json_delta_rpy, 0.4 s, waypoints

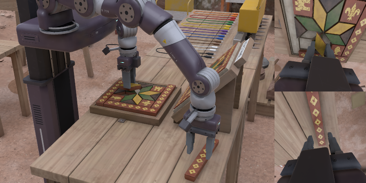R 584 -316 64, -1 0 -100, 99 -11 -1, 47. L 220 6 79, 0 1 -100, -5 -100 -1, 33. Base. Camera 767 -1190 711, -35 82 -45, 92 38 -3

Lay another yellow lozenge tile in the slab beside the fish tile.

{"right": {"position": {"x": 0.2, "y": 0.2, "z": 0.0}}, "left": {"position": {"x": -7.2, "y": -24.7, "z": 0.5}, "rotation": {"roll": -0.6, "pitch": 0.1, "yaw": 2.5}, "grip": 0.24}, "base": {"forward": 0.1, "left": 0.0, "turn_left": 0.0}}
